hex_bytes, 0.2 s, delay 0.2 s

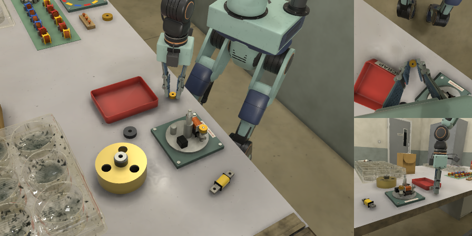R 27 723 837, 0 100 1, 98 0 -17, 22. Base. Camera 755, 4 71 70, 100 -5 0

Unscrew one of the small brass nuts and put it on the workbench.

7FE7FE804800800800BF1800800800
